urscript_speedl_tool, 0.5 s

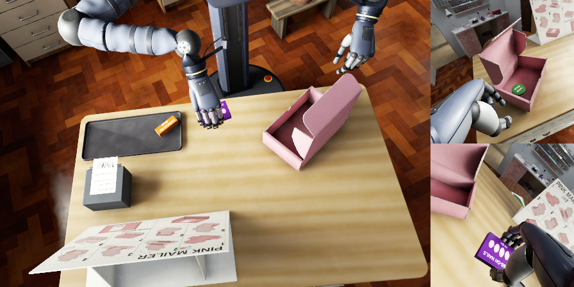R -89 822 511, 0 100 1, 33 1 -94, 53, tips 15 13 124, 21 81 125, 4 81 126, -13 81 122, -28 77 109. L 291 806 646, -38 93 -3, -7 0 100, 12, tips 15 -27 124, 15 -66 126, 6 -43 74, -10 -40 66, -21 -39 59. Camera 943, -9 89 44, 99 10 0

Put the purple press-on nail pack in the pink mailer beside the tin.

speedl(in_tool([0.213, 0.076, -0.005, -0.01, 0.00, -0.72]), a=5) # right
rq_move(155) # right
set_thumb([0.000, 0.000, 0.000]) # right
set_index([0.000, 0.000, 0.000]) # right
set_middle([0.000, 0.000, 0.000]) # right
set_ring([0.000, 0.000, 0.000]) # right
set_little([0.000, 0.000, 0.000]) # right
speedl(in_tool([0.000, 0.000, 0.000, 0.00, 0.00, 0.00]), a=5) # left
rq_move(222) # left
set_thumb([0.000, 0.000, 0.000]) # left
set_index([0.000, 0.000, 0.000]) # left
set_middle([0.000, 0.000, 0.000]) # left
set_ring([0.000, 0.000, 0.000]) # left
set_little([0.000, 0.000, 0.000]) # left
